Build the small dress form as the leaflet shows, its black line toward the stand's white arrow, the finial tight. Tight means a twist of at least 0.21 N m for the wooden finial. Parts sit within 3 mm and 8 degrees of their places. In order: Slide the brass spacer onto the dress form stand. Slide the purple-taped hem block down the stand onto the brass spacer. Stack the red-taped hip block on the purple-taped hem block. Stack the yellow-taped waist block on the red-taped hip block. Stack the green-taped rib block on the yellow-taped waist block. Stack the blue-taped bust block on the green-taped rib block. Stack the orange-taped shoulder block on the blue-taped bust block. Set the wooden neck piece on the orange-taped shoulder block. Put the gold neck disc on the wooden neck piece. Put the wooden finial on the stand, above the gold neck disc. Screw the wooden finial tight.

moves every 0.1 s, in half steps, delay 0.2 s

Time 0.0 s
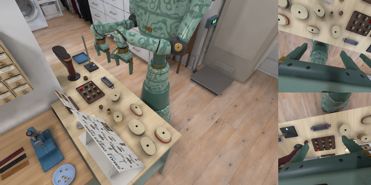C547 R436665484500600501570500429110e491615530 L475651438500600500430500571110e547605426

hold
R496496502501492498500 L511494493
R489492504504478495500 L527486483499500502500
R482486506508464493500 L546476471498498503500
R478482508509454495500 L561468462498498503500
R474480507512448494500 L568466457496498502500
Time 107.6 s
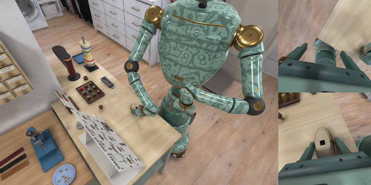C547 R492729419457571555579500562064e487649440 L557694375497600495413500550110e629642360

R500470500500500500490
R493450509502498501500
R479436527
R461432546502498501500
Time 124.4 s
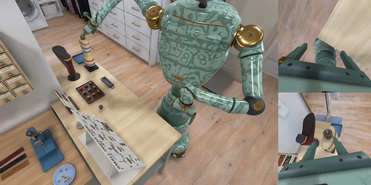C547 R393646535433570524534501594057e484569546 L557694375497600495413500550110e629642360

R514556396500476497500e466542491
R514556399498476499500
R514556399500476500500
R514556399500478500500
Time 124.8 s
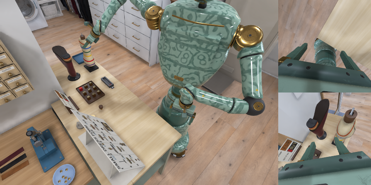C547 R397658510431572510515500599063e478576544 L557694375497600495413500550110e629642359

R513556398498478499500
R514556399500476497500
R516554400500476497500
R517552398498476499500
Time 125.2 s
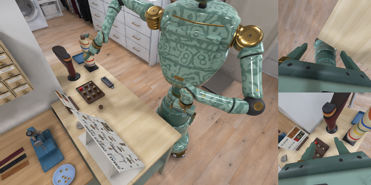C547 R399669491431572500500500600063e470582539 L557694375497600495413500550110e629642359

R518552397500476500500
R520550398501478498500
R521548397501476498500
R521546397498476499500
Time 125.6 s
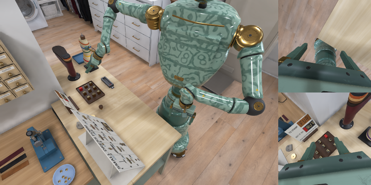C547 R403682467433573487481500598063e456593524 L557694375497600495413500550110e629642359

R523546398498476499500
R525546397500476497500
R525546397501474498500e475536422
R525544395501474498500
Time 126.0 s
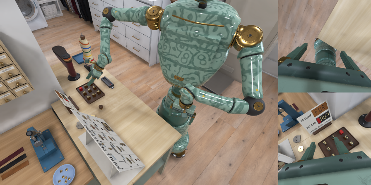C547 R408692445437574476464500593063e449602510 L557694375497600495413500550110e629642359

R525544395501474498500
R528548400501474498500
R527548402500472497500
R525552405500472497500
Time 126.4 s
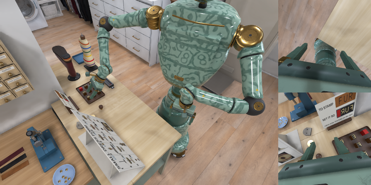C547 R413703423444575465447500585063e446610492 L557694375497600495413500550110e629642359

R520556414502474497500
R513554439501480498500
R504546463501484498500
R501528486
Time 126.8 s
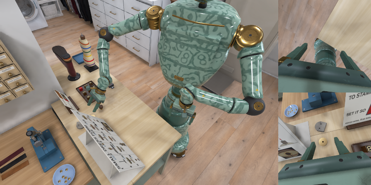C547 R417714404452576456433500574063e448618476 L557694375497600495413500550110e629642359

hold
hold
hold
R494520495
R487540490
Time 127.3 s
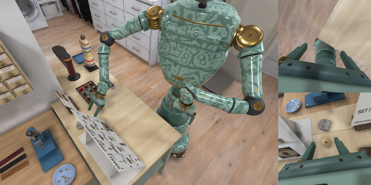C547 R417718402454577455430500571063e449621474 L557694375497600495413500550110e629642359

R487546490
R492538494
R497528498
R500518500
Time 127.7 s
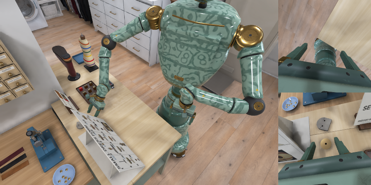C547 R415725401454577455430500571063e452626469 L557694375497600495413500550110e629642359

R500508500
hold
hold
R500498500500500500460
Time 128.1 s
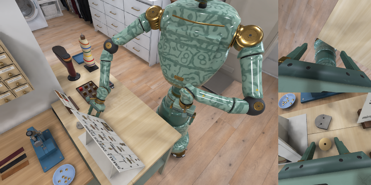C547 R414729401454577455430500571063e454630467 L557694375497600495413500550110e629642359

R500498500500500500460
R500500500500500500460
R502500501500500500490
R502496501500500500490
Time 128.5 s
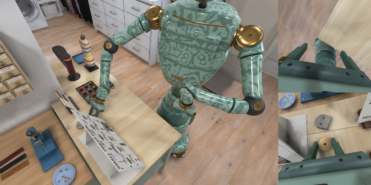C547 R414729400454577455430500571038e454630467 L557694375497600495413500550110e629642359

R500480500500500500490
R498458503
R496438525500506500500
R494426546500512500500
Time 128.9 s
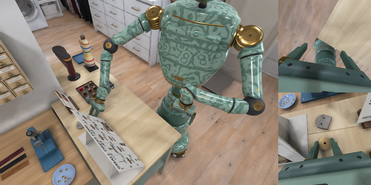C547 R414727400454577455430500571038e452626469 L557694375497600495413500550110e629642359

R489426568501516498500
R485432583501516498500
R483436592501516498500
R484440594501516498500
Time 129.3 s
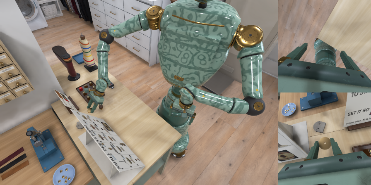C547 R413712411451577460436500577038e446614484 L557694375497600495413500550110e629642359

R484442597501514498500
R484444597501514498500
R484446597501516498500
R484446597500516500500
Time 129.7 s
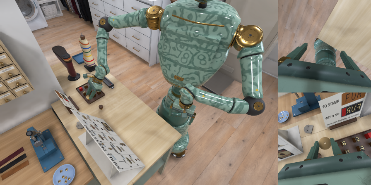C547 R410699431448578466445500583038e447604502 L557694375497600495413500550110e629642359

R486446598500514500500
R484446597500514500500
R484448597500516500500
R485448596500516500500e548470574
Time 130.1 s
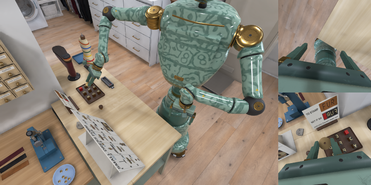C547 R406688452445578472454500589038e454595521 L557694375497600495413500550110e629642359

R485446596500516500500e555470572
R487448597500516500500e554466561
R486448598500516500500e554464554
R486448598500516500500e554462545
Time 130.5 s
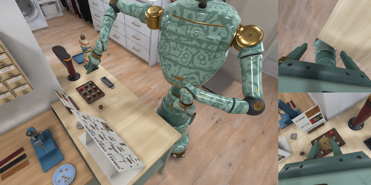C547 R404678470442578477464500593038e462590532 L557694375497600495413500550110e629642360

R484446597500516500500e553460540
R486446598502516501500
R487446597500516503500
R487448597499516502500
